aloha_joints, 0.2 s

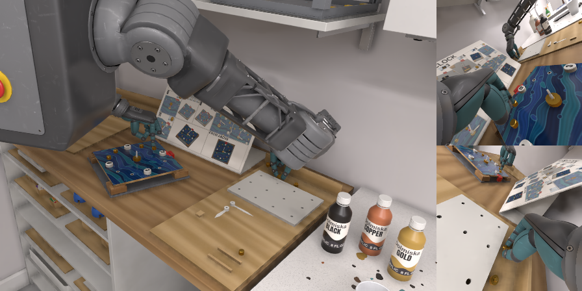R joints 28 47 -27 55 92 -66 -82, 541 -458 924, 0 0 -100, 50 87 0, 3, tips 15 32 125, 16 57 126, 6 44 74, -10 41 65. L joints 53 23 -80 66 115 -33 -70, 560 -31 956, 7 -32 -95, -19 93 -32, 0, tips 21 -44 80, 18 -48 125, 7 -44 74, -10 -40 66. Torso joints 621. Base. Camera -503 -438 1522, 88 15 -45, 20 -98 6
[0.919, 0.398, -1.396, 1.158, 2.002, -0.581, -1.219, 0.00, 0.021, -0.044, 0.080, 0.018, -0.048, 0.125, 0.007, -0.044, 0.074, -0.010, -0.040, 0.066, 0.491, 0.814, -0.475, 0.958, 1.607, -1.159, -1.436, 0.03, 0.015, 0.032, 0.125, 0.016, 0.057, 0.126, 0.006, 0.044, 0.074, -0.010, 0.041, 0.065, 0.621, 0.000, 0.000, 0.000]

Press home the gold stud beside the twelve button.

[0.919, 0.398, -1.397, 1.159, 2.002, -0.581, -1.219, 0.00, 0.021, -0.044, 0.080, 0.017, -0.048, 0.124, 0.007, -0.044, 0.074, -0.010, -0.040, 0.067, 0.491, 0.814, -0.475, 0.957, 1.607, -1.159, -1.437, 0.00, 0.016, 0.042, 0.122, 0.017, 0.047, 0.123, 0.006, 0.044, 0.072, -0.010, 0.041, 0.062, 0.621, 0.000, 0.000, 0.000]
